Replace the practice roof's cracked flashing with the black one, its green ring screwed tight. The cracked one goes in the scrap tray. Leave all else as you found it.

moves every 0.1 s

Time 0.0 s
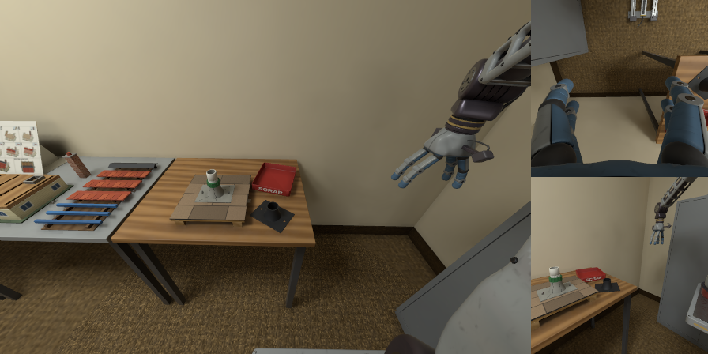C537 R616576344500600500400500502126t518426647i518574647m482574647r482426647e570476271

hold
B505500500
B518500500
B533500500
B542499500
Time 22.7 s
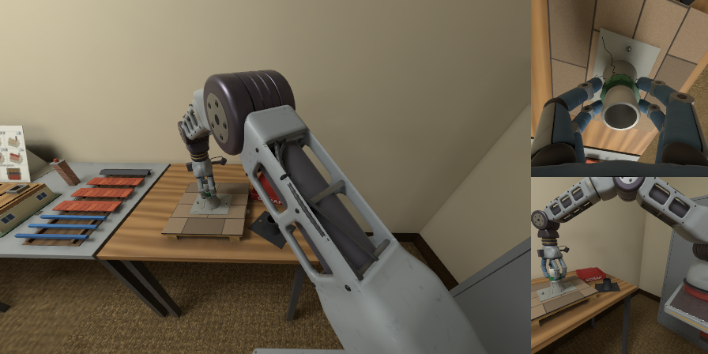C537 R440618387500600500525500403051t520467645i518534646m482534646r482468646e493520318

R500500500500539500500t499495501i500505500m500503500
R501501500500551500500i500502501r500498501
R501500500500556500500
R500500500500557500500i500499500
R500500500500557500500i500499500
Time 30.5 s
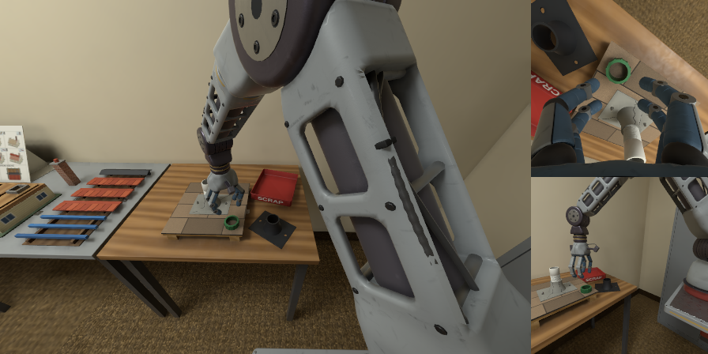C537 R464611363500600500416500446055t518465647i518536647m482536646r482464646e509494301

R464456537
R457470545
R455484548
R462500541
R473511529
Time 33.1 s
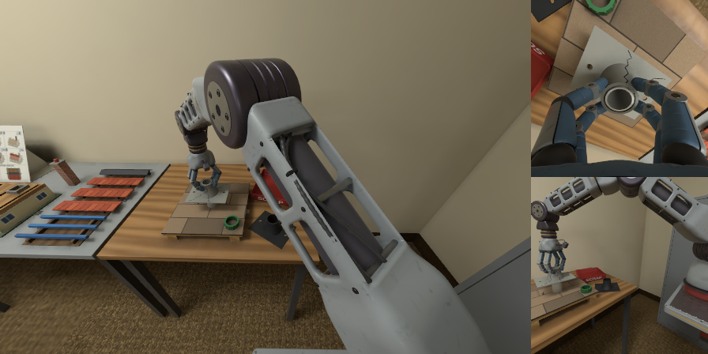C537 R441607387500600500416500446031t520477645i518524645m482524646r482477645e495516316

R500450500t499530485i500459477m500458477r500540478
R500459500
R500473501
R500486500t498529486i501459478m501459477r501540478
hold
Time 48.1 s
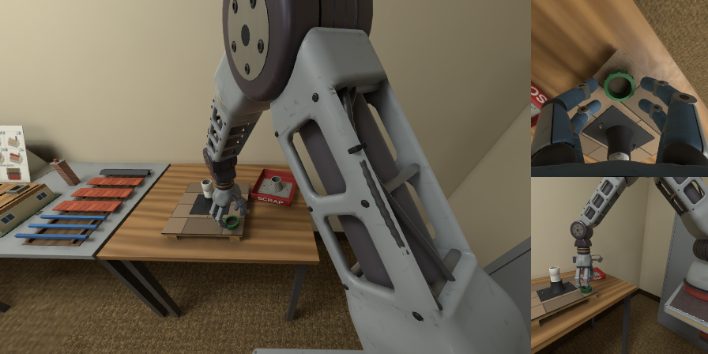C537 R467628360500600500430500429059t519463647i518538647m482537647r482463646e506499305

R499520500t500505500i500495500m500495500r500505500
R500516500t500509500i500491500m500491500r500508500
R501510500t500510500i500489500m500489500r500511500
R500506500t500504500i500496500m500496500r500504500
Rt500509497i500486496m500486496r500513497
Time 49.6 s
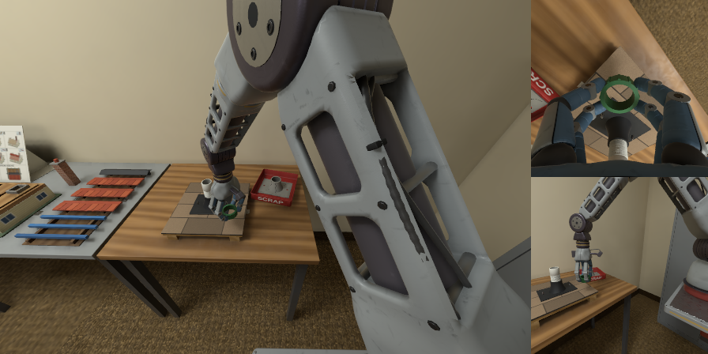C537 R466617361500600500432500426039t519473645i518528646m482527645r482473645e508494301

R477449525500471500500
R466457537499457500500
R457473545499448499500
R456486547500445499500
R462499540500453500500
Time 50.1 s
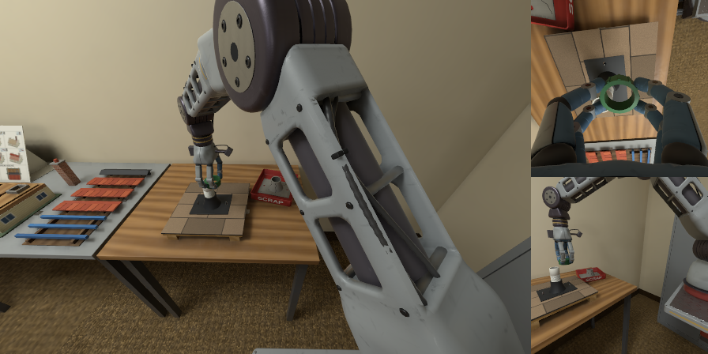C537 R449598379501600500501500400039t519473645i518528646m482527645r482473645e502503308

R472504529500465501500
R484506516501480501500
R493506507501491500500
R498504502
hold
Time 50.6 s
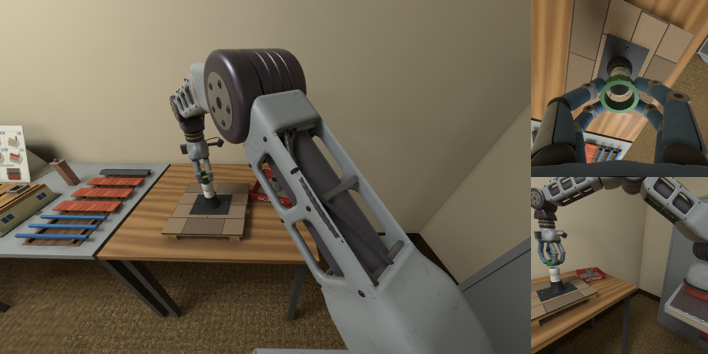C537 R441600387500600500535500406039t519473645i518528646m482527645r482473645e496514314

hold
R500502500
R500504500
R500507500
R500510500
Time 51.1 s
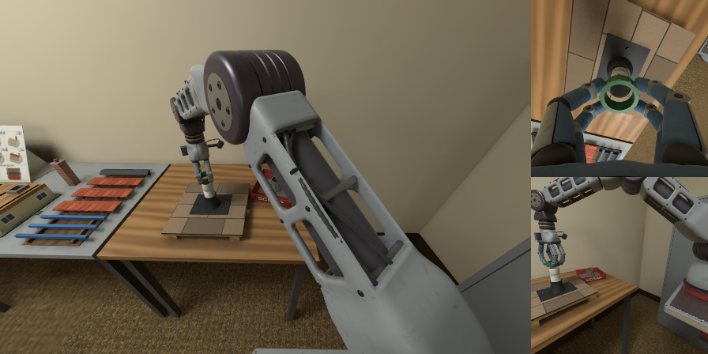C537 R441601387500600500534500406039t519473645i518528646m482527645r482473645e496514315

R500513500
R500514500
R500519500
R500524500
R500527500
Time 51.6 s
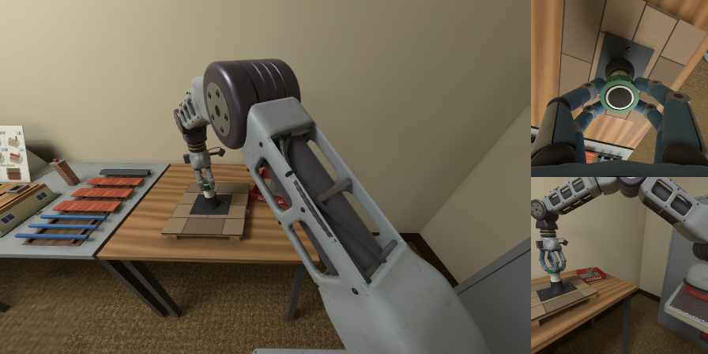C537 R441611387500600500534500406039t519473645i518528646m482527645r482473645e494517316

R500524500
R500518500
R500510500
R500504500i501456478m501457479r501542479
Ri501456478m501457479r501542479
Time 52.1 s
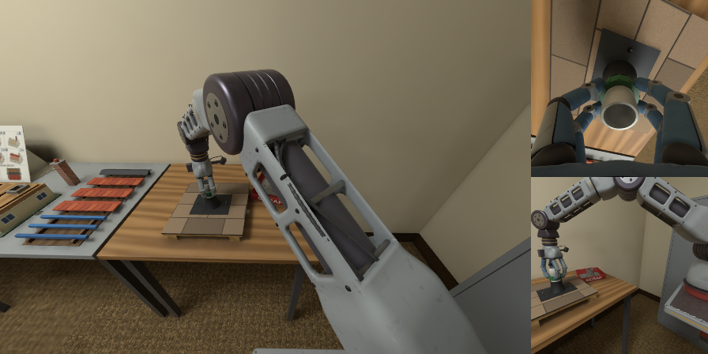C537 R441618387500600500534500406039t519473645i518528646m482527645r482473645e493520318

Ri501456478m501457479r501542479
Ri501456478m501457479r501542479
R500501500500502500500i501456478m501457479r501542479
R500501500500512500500i501456478m501457479r501542479
R500501501500525500500i501456478m501457479r501542479
R500501501500542500500i501456478m501457479r501542479
R500501501500555500500i502456478m502457479r502542479
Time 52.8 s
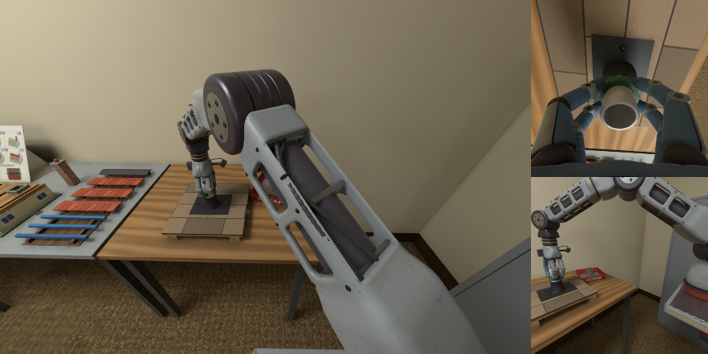C537 R441618387500600500502500400039t519473645i518528646m482527645r482473645e493520318

R500501501500561500500i502456478m502457479r502542479
R500501501500562500500i502456478m502457479r502542479
R500501501501562500500i502456478m502457479r502542479
R500501501501562500500i502456478m502457479r502542479
R501501501500562500500i502456478m502457479r502542479
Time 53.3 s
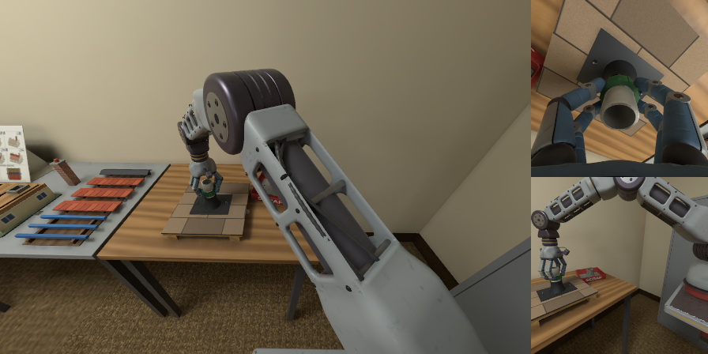C537 R441618387500600500412500452039t519473645i518528646m482527645r482473645e493520318

R501501501500562501500i502456478m502457479r502542479
R501501501500562500500i502456478m502457479r502542479
R501501500500562500500i502456478m502457479r502542479
R501501500500562500500i502456478m502457479r502542479
R501501500500562500500i502456478m502457479r502542479
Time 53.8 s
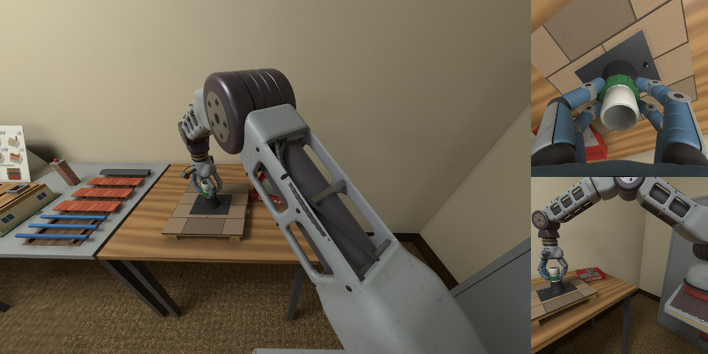C537 R441618387500600500417500556039t519473645i518528646m482527645r482473645e494520318

R501501500500562500500i502456478m502457479r502542479
R501501500500562500500i502456478m502457479r502542479
R501501500500562500500i502456478m502457479r502542479
R501501500500562500500i502456478m502457479r502542479
R500501500500562500500i502456478m502457479r502542479
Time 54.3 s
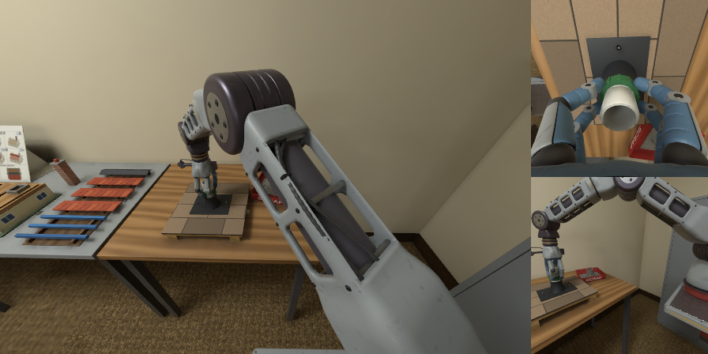C537 R441619387500600500501500600039t519473645i518528646m482527645r482473645e494520318

R500501499500562500500i502456477m502457478r502542478
R500501499501562500500i502456477m502457478r502542478
R500501499501561500500i502456478m502457479r502542479
R500501500500561500500i502456478m502457479r502542479
R500501500500561500500i502456478m502457479r502542479
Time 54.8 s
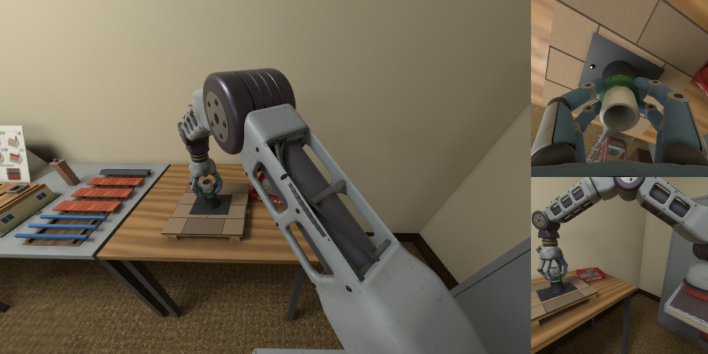C537 R441619387500600500594500535039t519473645i518528646m482527645r482473645e493520318

R500501500500562500500i502456478m502457479r502542479
R499501500500560500500t499523492i502465485m502466486r502534486
R499501500500549500500t499508498i501487497m501488497r501512497
R499501500500536500500t500499500i500500501m500500501r500500501
R500501500500520500500i500501500m500501500r500499500
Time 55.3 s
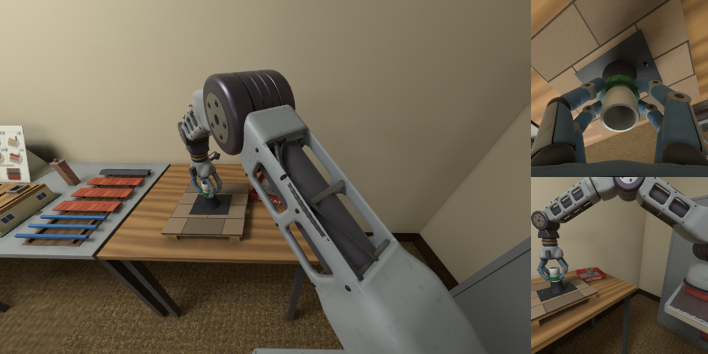C537 R441619387500600500584500446042t519472646i518529646m482529646r482472646e493520318

hold
Rt500500499
R499502500500498500500t500498500i500501500m500502500r500498500
R499501500500488500500t499494500i500505500m500505500r500494500
R500501500500474500500t499493501i500506500m500507501r500493501
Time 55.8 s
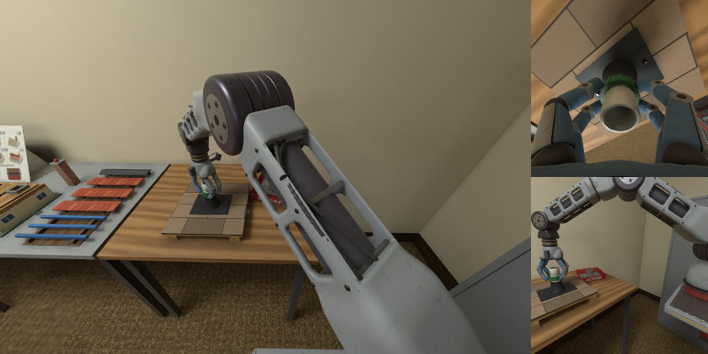C537 R440619387500600500584500446049t519468645i518533646m482532646r482469646e493520318

R500500500500458500500r500495501
R501500500500446500500t500498501i500502500m500502501
R501499500500440500500
R501499500500439500500i500499500
R500500500500439500500
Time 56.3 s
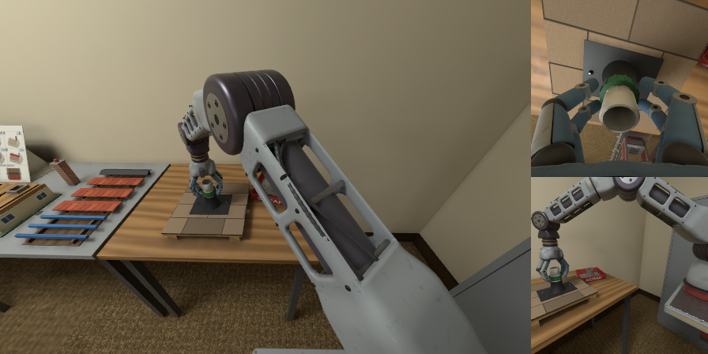C537 R441619387500600500594500534057t519464646i518537646m482536647r482464647e493520318

R500500500500439500500
R500500500500439500500
R500500500500439500500
R500500500500438500500
R500499501500438500500
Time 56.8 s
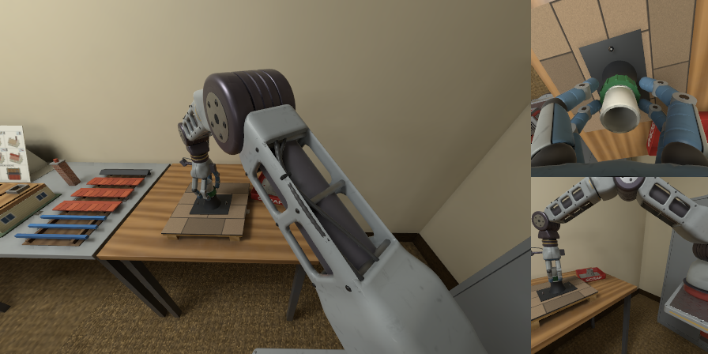C537 R441619387500600500513500599057t519464647i518536646m482536647r482464647e493520318

R500499501500439500500
R500500500500439500500
R500500500500439500500
R500500500500439499500
R500500500500439499500
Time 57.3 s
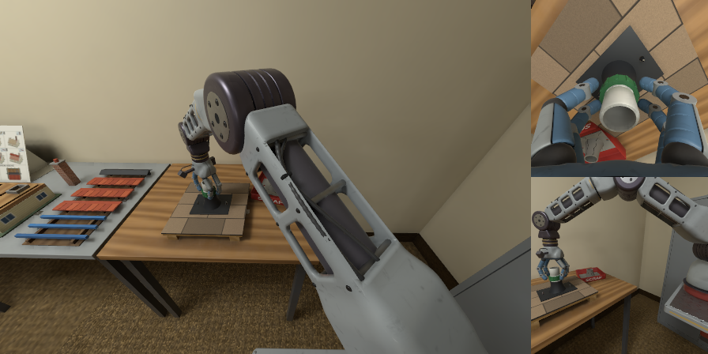C537 R441619387500600500418500557057t519464647i518536646m482536647r482464647e494520318

R500500500500438500500
R500500500500438500500
R500500500500439500500
R499500500500439499500
R500500500500439499500
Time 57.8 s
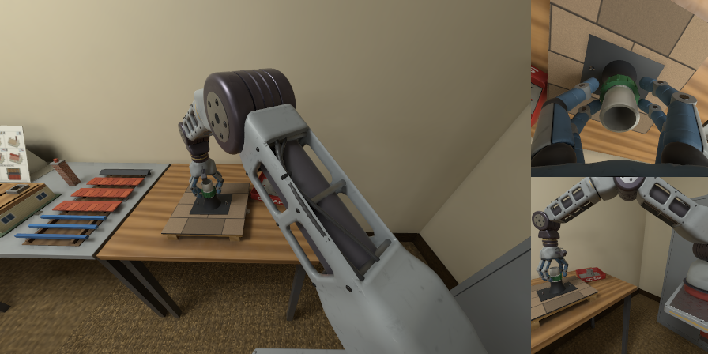C537 R441619387500600500412500453057t519464647i518536646m482536647r482464647e494520318

R500500500500439500500
R500500500500439500500
R500500500500438500500
R500500499500440499500t500502500i500499500m500498499r500502500
R500500500500451499500t500505500i500495500m500494499r500505500
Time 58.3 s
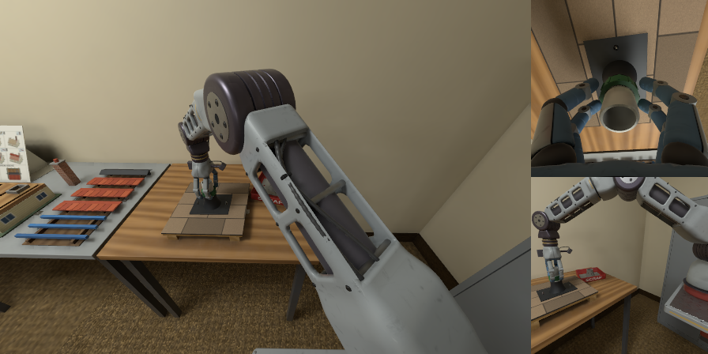C537 R441619387500600500501500400056t519464647i518536646m482536647r482464647e494520318

R499500500500464500500t500508500i500492500m500491500r500509500
R500500500500480500500t500510500i500489500m500489500r500511500
Rt500504499i500495499m500495499r500506499
Rt499515495i500478493m500478493r500522493
Rt499527489i500462483m500462483r500538483
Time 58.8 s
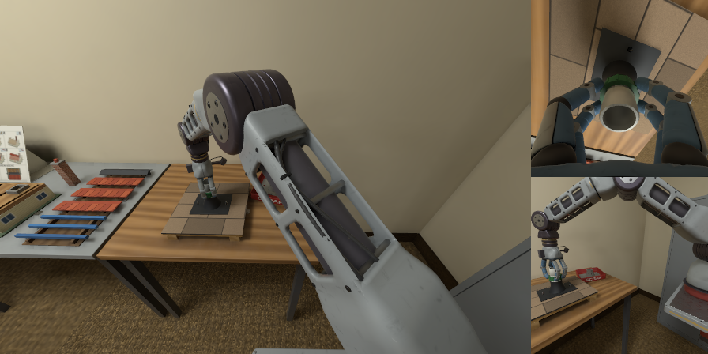C537 R441619387500600500534500406042t519471646i518529646m482528646r482471647e493520318

R500499500500502500500t500533486i500455477m500455477r500546476
R500499500500512500500m500457477r500545477
R500499501500525500500r500544477
R500499501500542500500t499530486
R501499501500554500500
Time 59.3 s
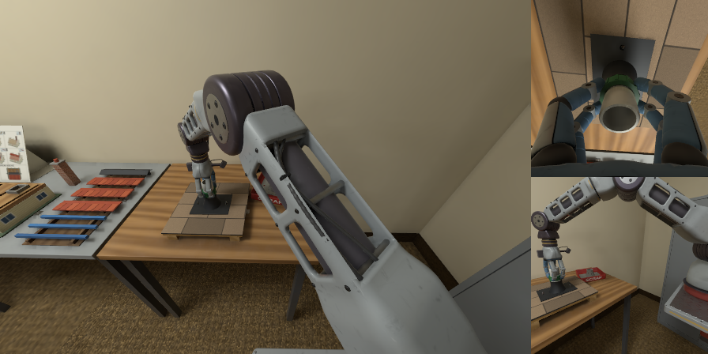C537 R441619387500600500501500400039t520473646i518528646m482526646r482473646e493520318

R501499501500560500500
R501499501500561500500
R501499501501562500500
R501499501501562500500
R501499500500561500500
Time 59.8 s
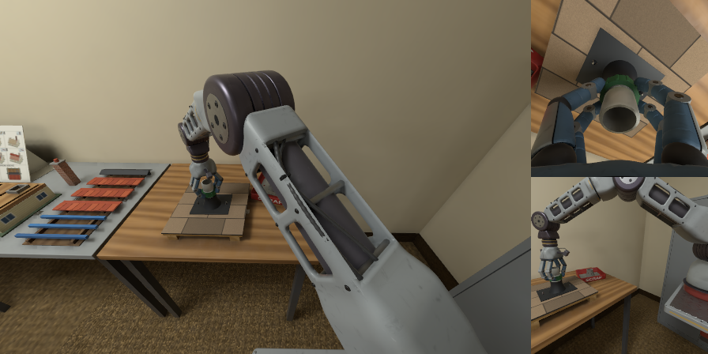C537 R441619387500600500412500452039t519474645i518528645m482527646r482473646e493520318

R502499500500561500500
R502499500500561500500
R502499500501562500500
R501499500500562500500
R501499499500561500500
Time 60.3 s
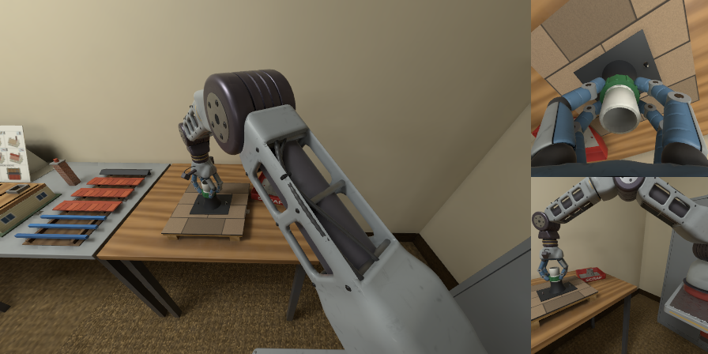C537 R441619387500600500417500556039t520474645i518528645m482527646r482473646e494520318

R501499499500561500500
R501499499500562500500
R501499499500562500500
R501499499500561500500
R501499499500561500500
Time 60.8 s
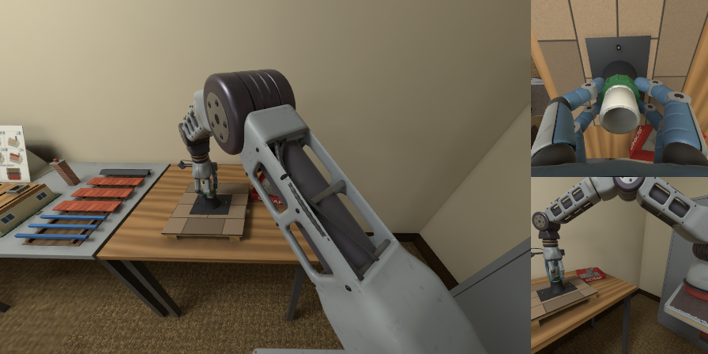C537 R441620387500600500512500599039t520474645i518528646m482527646r482473646e494520318

R500499499500562500500
R500499499500562500500
R500499499500561500500
R500499499500561500500
R499499499500561500500
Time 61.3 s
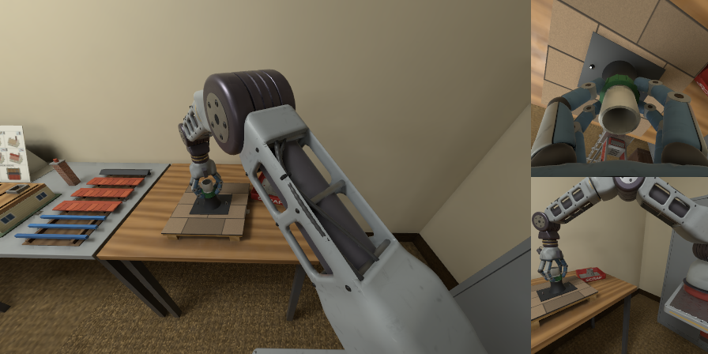C537 R441620387500600500594500535039t520473645i518528645m482526646r482473646e493520318

R499499499500562500500
R499499500500560500500t499523491i500465485m500466485r500534485
R499499500500549500500t500508498i500487497m500487497r500513497
R499499500500536500500t500499500i500500501m500500501r500500501
R499499500500520500500i500501500m500501500r500499500
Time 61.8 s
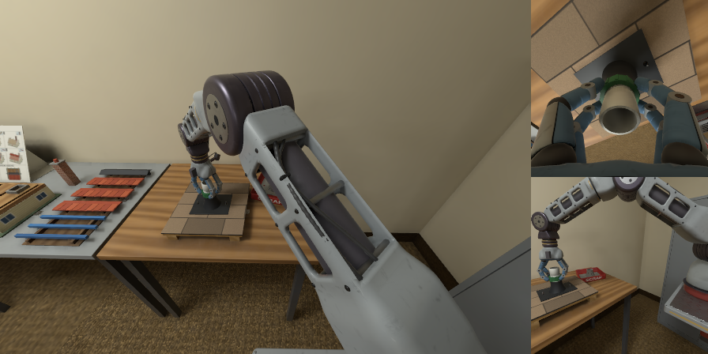C537 R440620387500600500584500446042t520472646i518529646m482528646r482472646e493520318

hold
Rt500500499i500500499r500500499
R500500499500498500500t500498500i500501500m500501500r500498500
R500499499500488500500t499494500i500505500m500506500r500493500
R500499500500475500500t499492501i500506500m500507500
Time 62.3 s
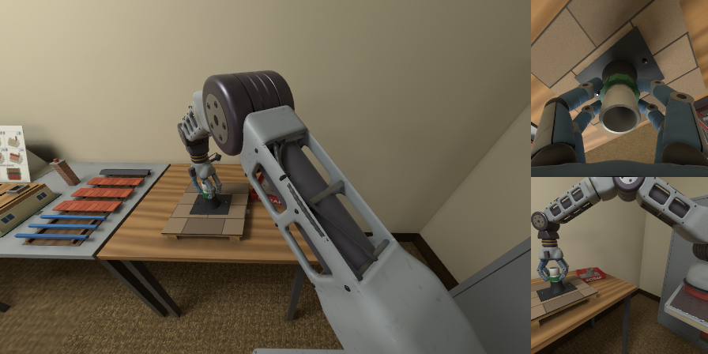C537 R440619387500600500584500446048t520469646i518533646m482531646r482469646e493520318

R500500500500458500500t499493501m500505500
R501501500500446500500t499498501i500501500
R501500500500440500500
R501500500500439500500
R501500500500439500500t500501500
